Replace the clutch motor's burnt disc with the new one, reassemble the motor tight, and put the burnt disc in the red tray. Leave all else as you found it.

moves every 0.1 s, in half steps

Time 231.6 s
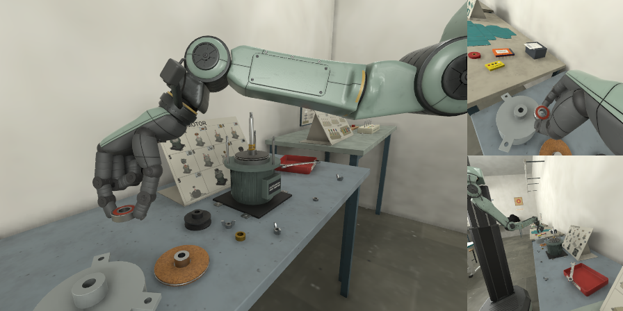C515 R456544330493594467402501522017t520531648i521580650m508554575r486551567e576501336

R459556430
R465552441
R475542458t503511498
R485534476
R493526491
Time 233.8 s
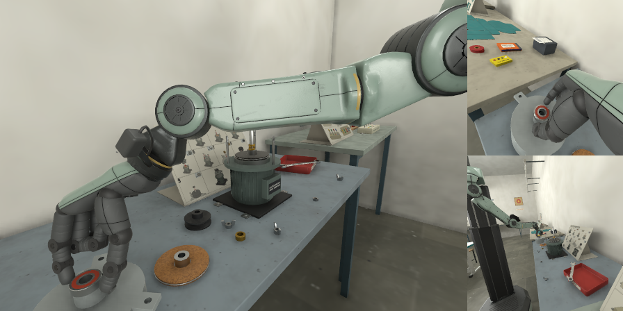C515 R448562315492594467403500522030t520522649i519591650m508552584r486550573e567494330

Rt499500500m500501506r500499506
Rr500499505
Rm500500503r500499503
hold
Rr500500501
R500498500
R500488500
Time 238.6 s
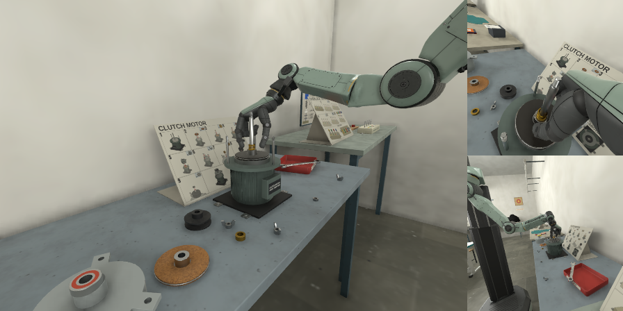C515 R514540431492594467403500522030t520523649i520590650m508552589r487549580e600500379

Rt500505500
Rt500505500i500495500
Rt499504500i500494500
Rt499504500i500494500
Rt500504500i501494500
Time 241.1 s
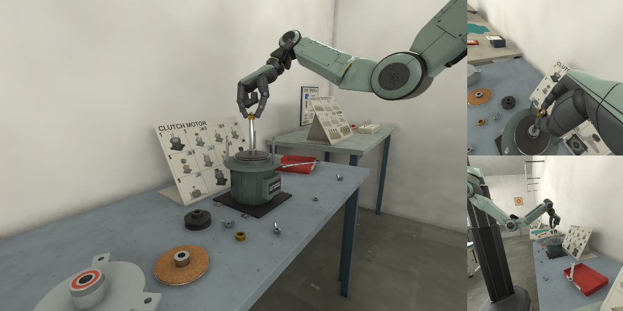C515 R514514430492594467403500522008t520536648i521574650m509553576r486551568e597496383

R504438501
R506438503
R527460512
R556492521
R571532527
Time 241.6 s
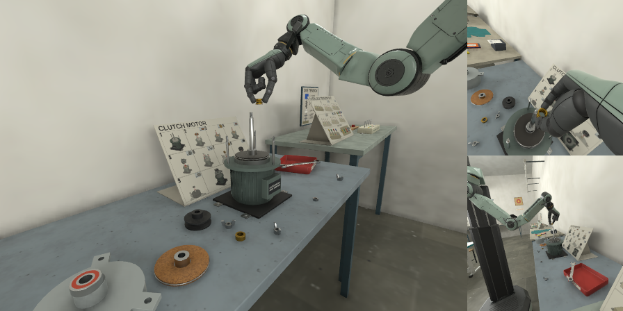C515 R523505434492594467403499523008t520536648i521574650m509553576r486551568e598494387

R573568528
R567588525
R561592524
R559592524
R557594524
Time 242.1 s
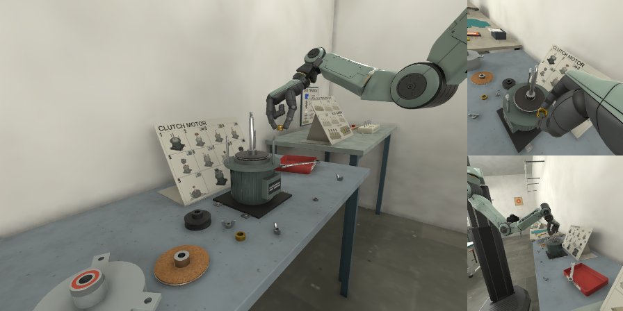C515 R541529441492594466402500522008t520536648i521574650m509553576r486551568e610501384

R556596521
R556596521
R554596521
R552598521
R550600519
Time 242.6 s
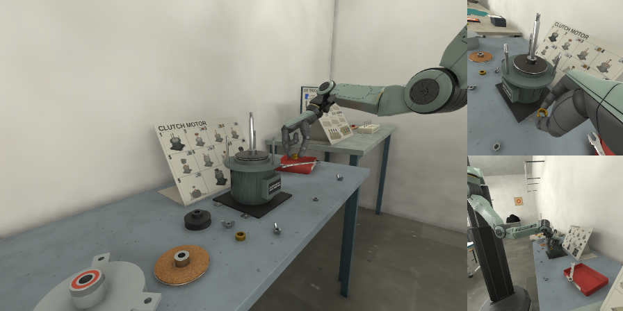C515 R556557446492594466402500522008t520536648i521574650m509553576r486551568e618505382

R548598518
R542590518
R534582515
R523564509
R515546506
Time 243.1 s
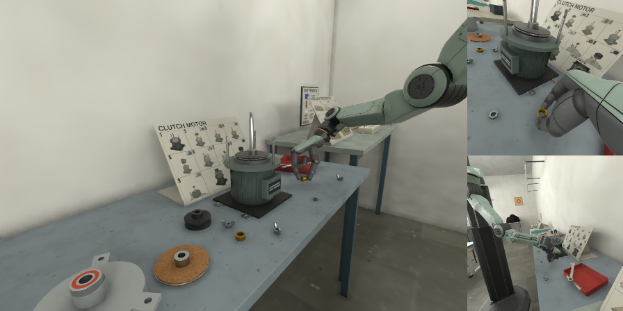C515 R565579450492594466402500522008t520536648i521574650m509553576r486551568e622502388

R508530503
R502520502
R500516500
R500514500
R498508500
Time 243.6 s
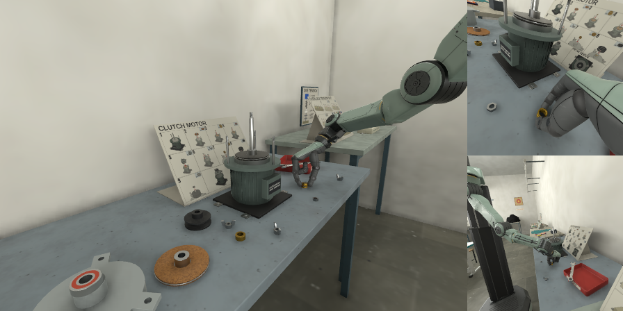C515 R566584450492594466403500522008t520536648i521574650m509553576r486551568e621500390

hold
R500500500
hold
Rt501508498i501492498m500501500r500501500
Rt501503499i501497499
Rt500499500i500501500m500499500r500499500
Rm500499500r500499500
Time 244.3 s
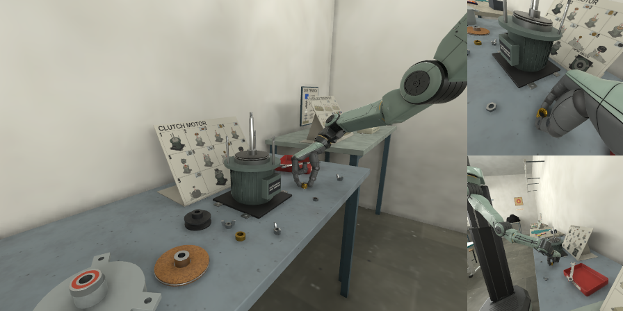C515 R566585450492594467403500522010t520535648i521574650m509554576r486552568e621499391

Rt500499500
Ri500501500
Rt500498500i500502500
Rt500494500i499507500m500500502r500499502
Rt500491500i499510500m500499506r500499506
Rt500490500i499511500m500500507r500499508
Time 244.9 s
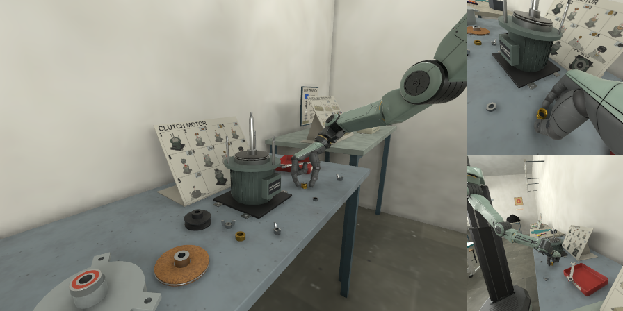C515 R566584450492594467403500522020t520529649i520582650m509552579r487549570e621499391

Rt500494500m499500507r500499507
Rt500498500m499500507r500499505
Rr500500504
Rr500500502
Rm500501502r500500501
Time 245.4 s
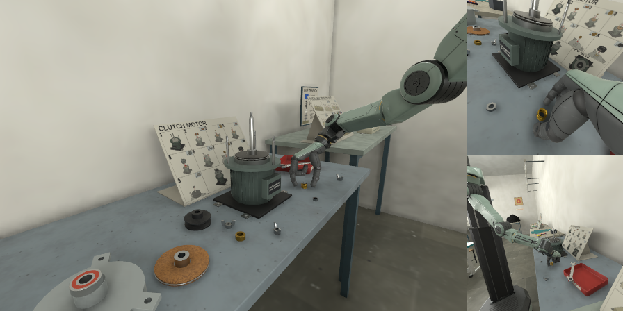C515 R566584450492594467403500522029t519523649i520590650m508552589r487548579e621499391

hold
R500502500
hold
R500498500
R500486500
R500476500
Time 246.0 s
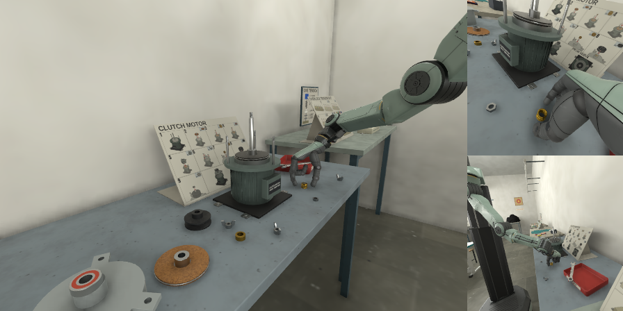C515 R566584450492594467403500522029t519523649i520590650m508553589r487548579e621500390

R500464498
R500456498
R496432499
R492408501
R485392504
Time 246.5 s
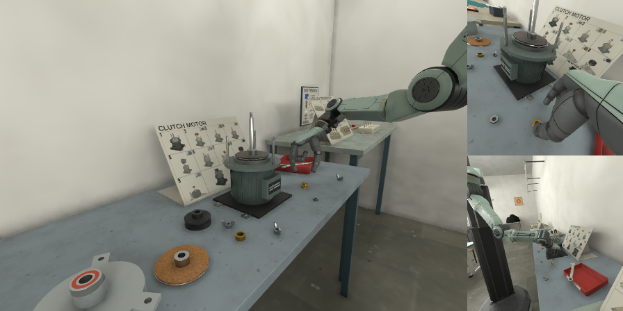C515 R565570450492594467403500523029t519523649i520590650m508553590r487548579e622504385

R479384505
R469382506
R459384509
R446390509
R436396508496500501500
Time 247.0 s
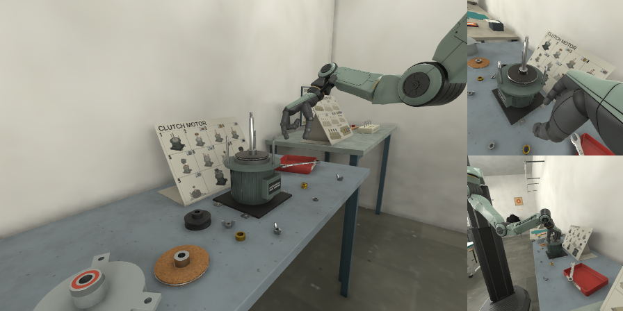C515 R555535453492594468403500523029t519523649i520590650m508553590r487548579e617500389

R421408500
R410422490
R403446471
R399474453
R407510438
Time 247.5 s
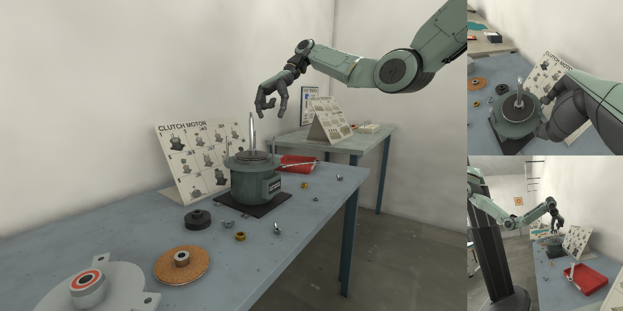C515 R530517447492594466403500522029t519523649i520590650m508553590r487548579e604492392

R421540427
R442566432500500502500
R461582446
R478578467
R490562485
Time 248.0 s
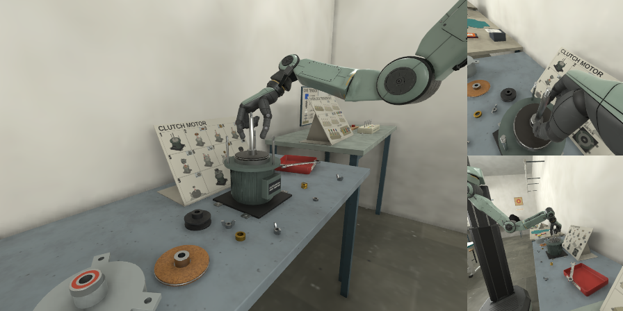C515 R515534431492594465402500522029t520523649i520590650m508553590r487548579e600499381

R497546494
R500532498
R500524498
R500520500
R500512500500500500500
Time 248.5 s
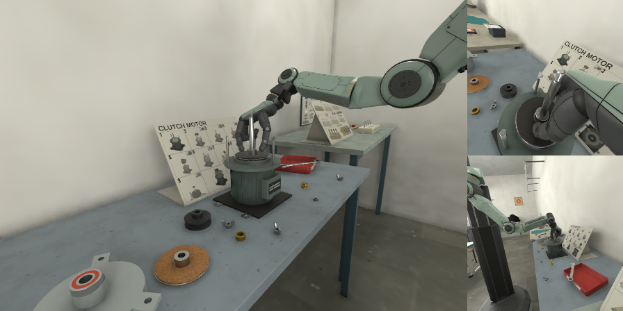C515 R514544430492594466403500522029t520523649i520590650m508553590r487548579e600500379

R502504500
hold
hold
Rt500501500i500498500
Rt500504500i500495500
Rt500505500i500494500
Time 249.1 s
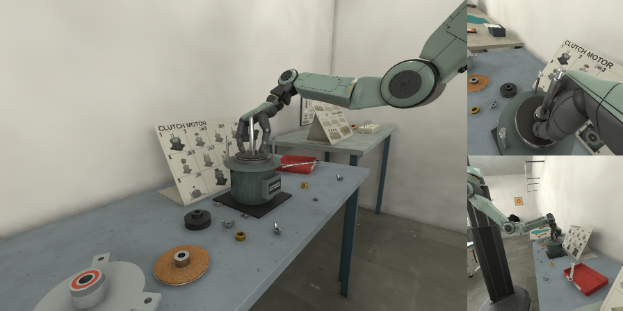C515 R514544431492594465402500522025t520526649i520587650m508553590r487548579e600501379

Ri500494500
Rt500504500i500494500
Rt500504500i501494500
Rt500504500i501494500
Rt500504500i500498500
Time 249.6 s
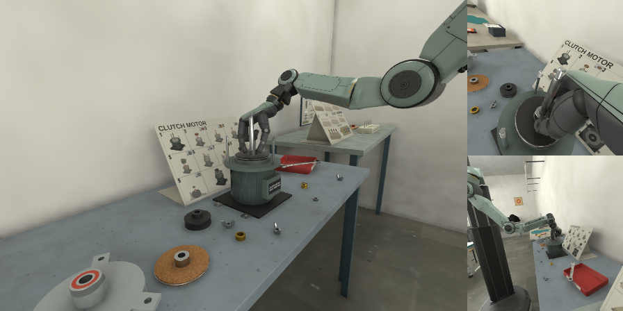C515 R514544431492594466402500522015t520532649i521579651m508553590r487548579e600501379

Rt500504500
Rt500501500i500496499
Rt500506498i501489497m500500498r500500499
Rt500512497i502484496m500500496r500500496
Rt501514496i503483495
R502494500t501515496m500500496r500500496
R502486500m500500496r500500497
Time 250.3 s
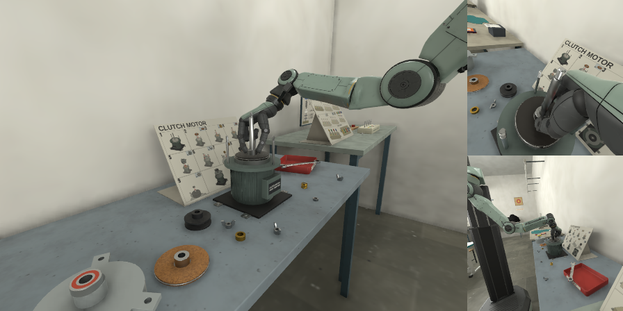C515 R514544431492594465403500522012t519534648i521577650m508553585r487548575e600501379

R500480500m500500496r500500497
R500474500m500500496r500501497
R500464500
R502454500i502484495m500500497r500501497
R502446500m500500497r500501497
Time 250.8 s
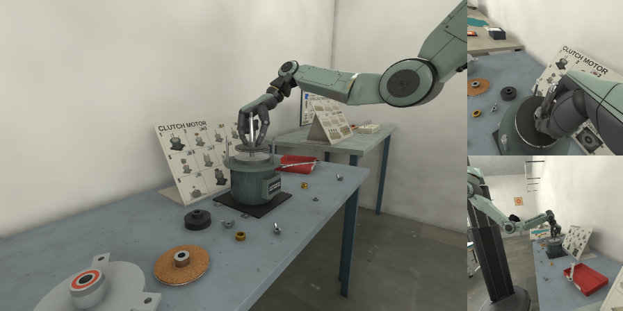C515 R514536431492594466403500522012t519534648i521577650m508553579r487550571e600500380

R500440500
R500438500t503514496m500501497r500501498
R502438500
R502442500
R502442500
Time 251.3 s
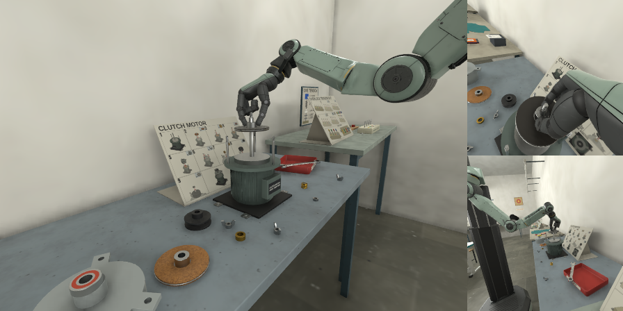C515 R514520431492594466403500522013t519534648i521577650m508554575r487551567e598497383

R502438500
R502438500
R504438502498504500500
R507438507498512500500
R523448525500520500500
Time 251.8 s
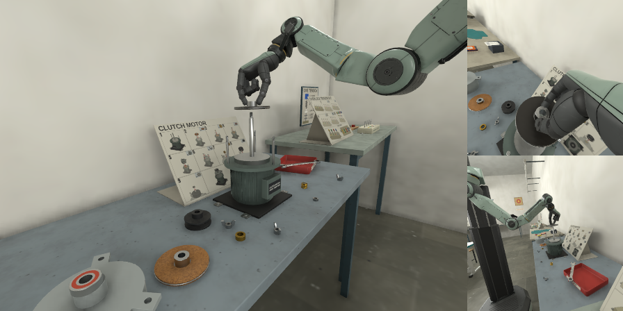C515 R515504431490593466404500527013t519533648i521577650m508554575r487551567e596493386

R540460550500526500500
R554490567500532500500
R561522576500534500500
R559548572500536500500
R552564565500536500500t504514497r500501500
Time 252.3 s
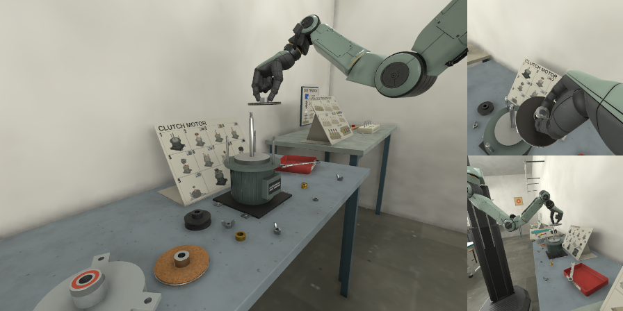C515 R529504449480593470416500554013t519533648i521577650m508554575r487551567e604496389

R545578556500536500500
R540586550500536500500
R535592541502538500500
R532596536502538498500
R526602530502538498500
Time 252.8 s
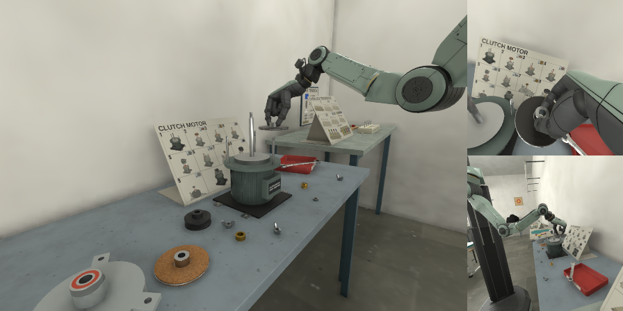C515 R539529463471593478440501580013t521533648i521577650m508554575r487552567e613504381

R521602523502538500500
R518604518502536500500
R514606514502536498500
R511608509502538498500
R507606507502538500500
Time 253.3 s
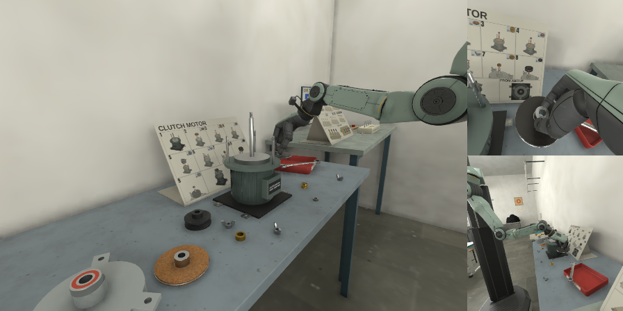C515 R544555469466593487468501595013t521533648i521577650m508554575r487552567e616510371

R504596502502532500500
R502582498504528499500
R501562496504522499500
R499544496502514500500t501515496i502485496
R498528498500508500500
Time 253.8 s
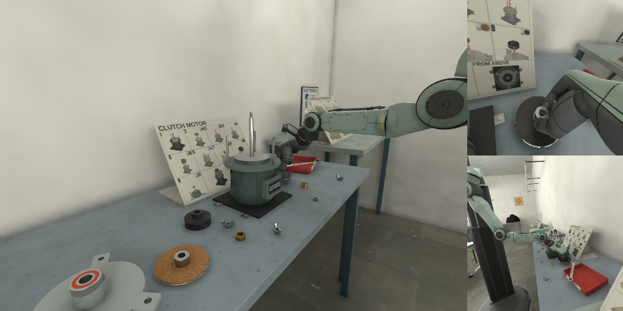C515 R545578470464593498495500600013t521533648i521577650m508554575r487552567e614511368

R498518498
R500512500
R500512500
hold
hold
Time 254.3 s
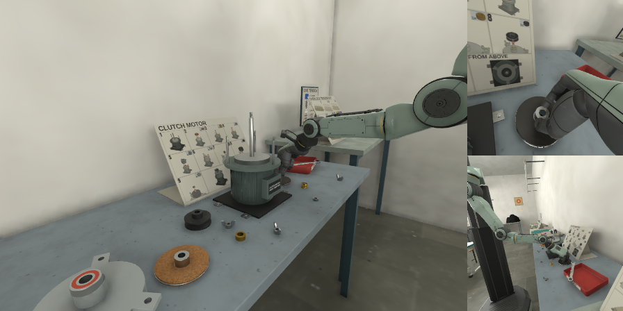C515 R544583470464593498496500600013t520533648i521577650m508554575r487552567e613511369

hold
hold
R500500500t501509498i501491498
Rt500502500i500498500
R500500500t500499500i500501500
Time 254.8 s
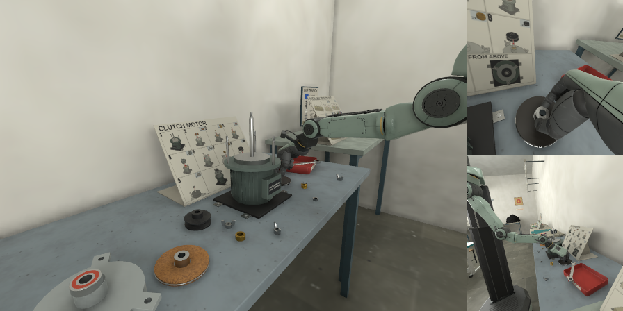C515 R544583470464593498496500600015t519532649i521578651m508554575r487552567e613511369

hold
Rt500499500
Ri500501500
Rt501496500i500504500
Rt501493500i499509499m500499506r500498505
Rt500492500i499509499m500499507r500497508
Rt500495500m500500507r500497508
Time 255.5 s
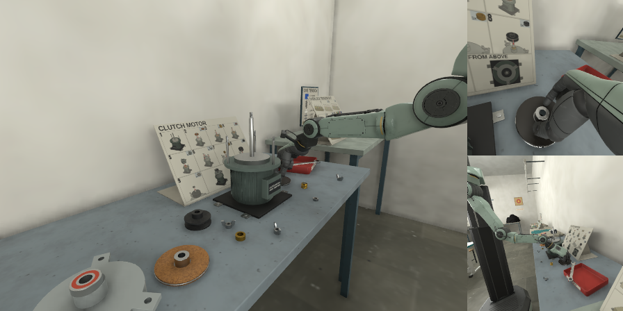C515 R544583470464593498496500600028t520524649i520588650m508553581r487549574e613511369

Rt499498500m500500507r500499506
Rm500500506r500500504
Rm500499505r500500503
hold
hold
hold
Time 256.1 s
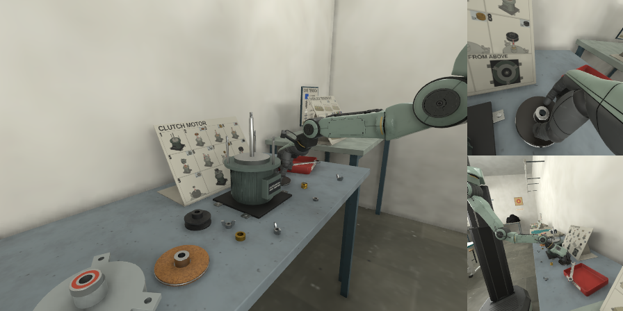C515 R544583470464593498496500600029t519523649i520589650m508552589r487548580e613511369

R502494500
R502482500
R500468498
R499456494
R499440490
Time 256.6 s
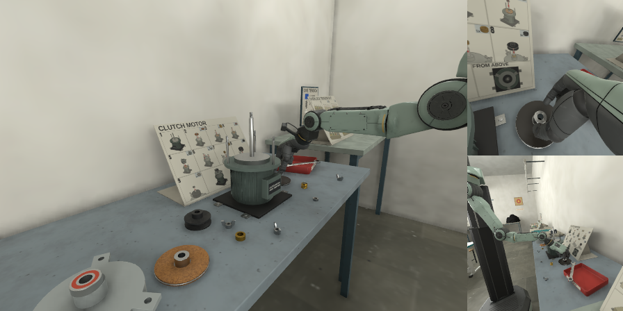C515 R545574469464593499496500600029t519523649i520589650m508552589r487548580e614512367

R497418477
R497406463500500500500
R493400447
R490398434
R485402426
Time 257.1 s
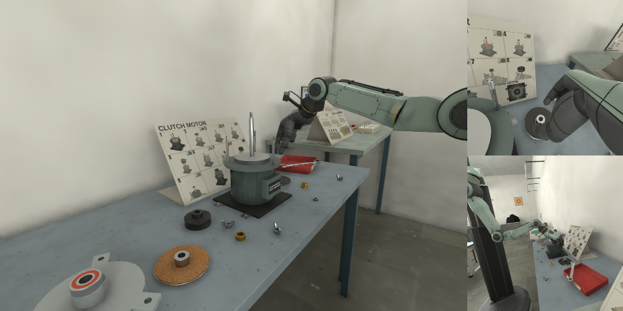C515 R543548456464593500497499600029t519523649i520589650m508552589r487548580e617515358

R478406419
R471414412
R466420405
R457430400
R449440399
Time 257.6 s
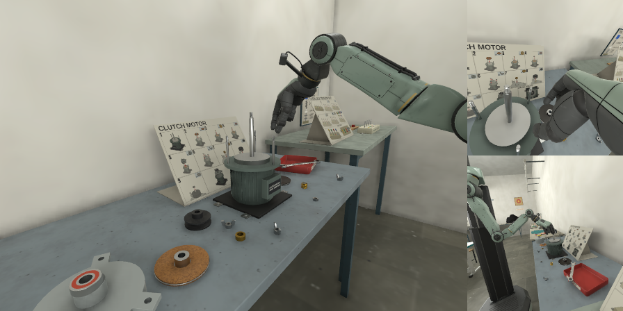C515 R534526430464593500497499600029t519523649i520589650m508552589r487548580e615517350

R440452400
R432464398
R425482397
R420496399
R418512401
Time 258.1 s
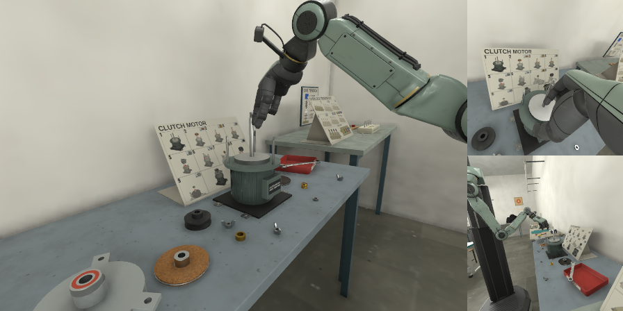C515 R514520402464593500497499600029t519523649i520589650m508552589r487548580e606516344

R418526405
R419540409
R423552411
R430566416
R434574421
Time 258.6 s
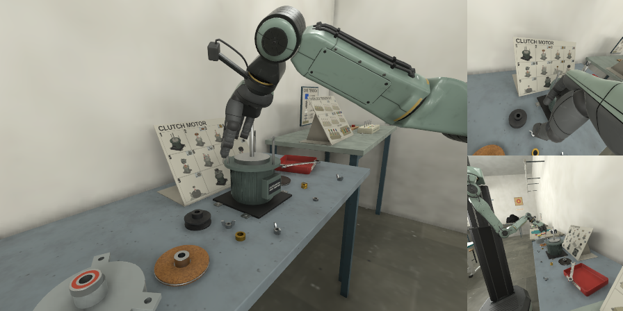C515 R494532380465593499496499600029t519523649i520589650m508552589r487548580e598514336

R439582426
R445590430
R450596433
R456598438
R463592445
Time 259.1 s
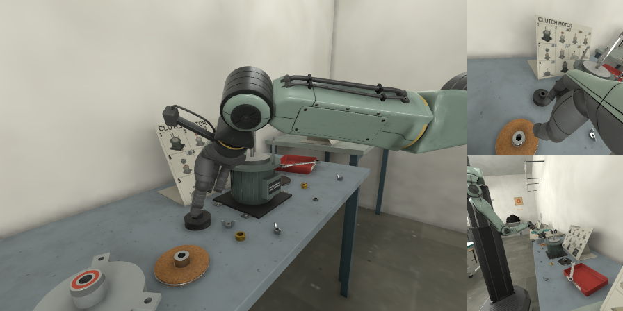C515 R478560359465593499496500600029t519523649i520589650m508552589r487548580e590511329

R470582454
R478562467
R487544478
R493534489
R497528494
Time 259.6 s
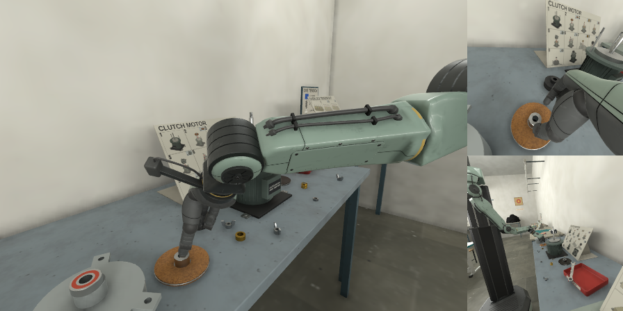C515 R473574352464593499496500600029t519523649i520589650m508552589r487548580e584507326

R498514498
hold
hold
hold
R492514499
R486526498
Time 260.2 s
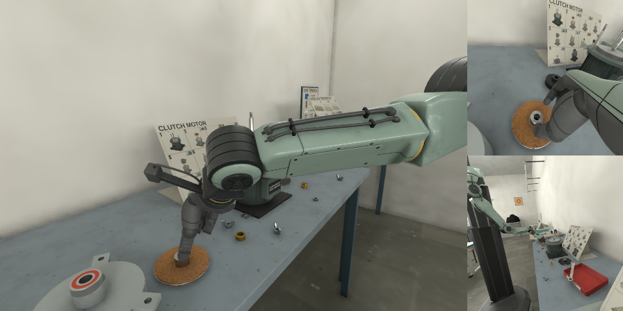C515 R472577351464593499496500600029t519523649i520589650m508552589r487548580e582506326

R488526498
R494520499
R500518500
R500512500
R500506500
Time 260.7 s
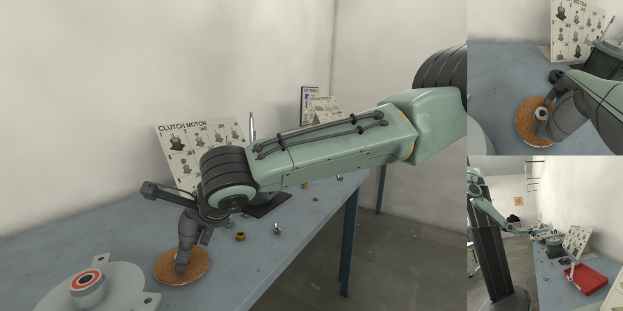C515 R471582351464593499496500600029t519523649i520589650m508552589r487548580e578503326

hold
hold
hold
Rt500502500
Rt500505500i499496500
Rt500505500
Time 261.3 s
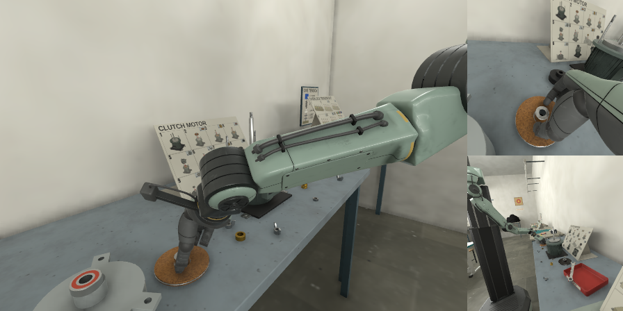C515 R471583351464593499496500600025t519526649i519587650m508552589r487548580e578503326

Rt500505500i500496500
Rt500504500i500496500
Rt500504500i500496500
Rt500504500i500496500
Rt500504500i500496500
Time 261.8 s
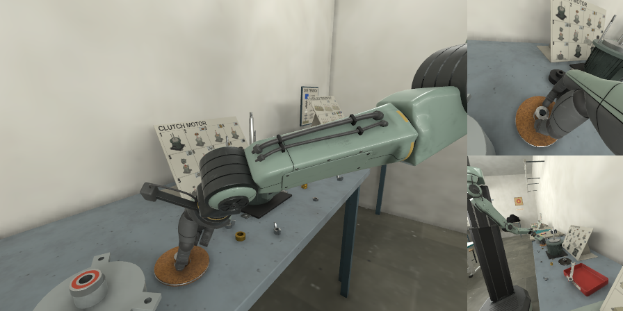C515 R471583351464593499496500600017t519531649i520582650m508552589r487548580e578503326

Rt500499500i500496500
Rt500499500i500496500
Rt500502500i500499500
Rt501508499i501495499m500500499r500500499
Rt501510498i501493498m500500496r500500496
Rt501507498i501494498
Rt500508498i501493498m500500496r500500496
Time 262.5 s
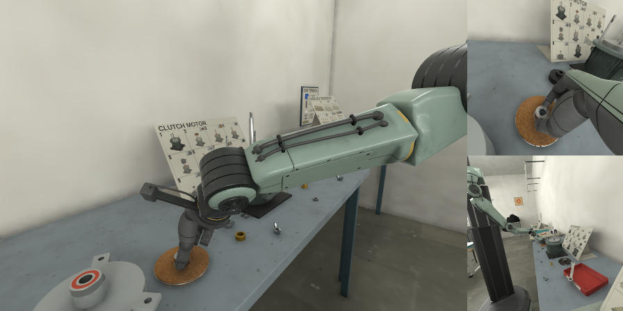C515 R471583351464593499496500600014t520533649i521579650m508552586r487548576e578503326

R500492500m500500496r500500497
R500484500i501492499m500500496r500500497
R500474500t501509498m500500496r500501497
R502466502t502509498m500500496r500501497
R509448511t502510498i501491498m500500496r500501497
